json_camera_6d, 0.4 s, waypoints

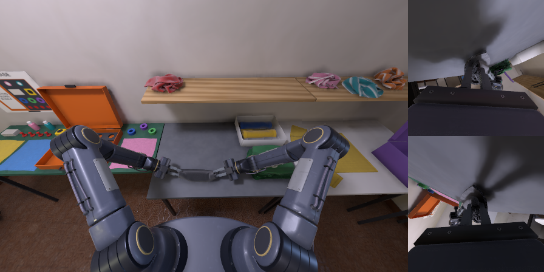R 71 217 788, -84 35 42, 29 93 -20, 15. L -150 212 794, 84 38 39, 34 -92 18, 16. Base. Head 0 48. Camera 774, 0 -67 -74
{"right": {"position": [0.071, 0.217, 0.788], "rotation": [0.461, 0.042, 0.887, 0.295, 0.935, -0.197], "gripper": 0.015}, "left": {"position": [-0.150, 0.212, 0.794], "rotation": [-0.430, 0.023, 0.902, 0.336, -0.924, 0.184], "gripper": 0.016}, "base": [0.000, 0.000, 0.000], "head": [0.002, 0.837]}

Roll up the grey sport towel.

{"right": {"position": [0.072, 0.212, 0.793], "rotation": [0.522, 0.300, 0.798, 0.154, 0.887, -0.434], "gripper": 0.014}, "left": {"position": [-0.150, 0.207, 0.797], "rotation": [-0.508, 0.281, 0.814, 0.200, -0.881, 0.429], "gripper": 0.014}, "base": [0.000, 0.000, 0.000], "head": [0.005, 0.836]}
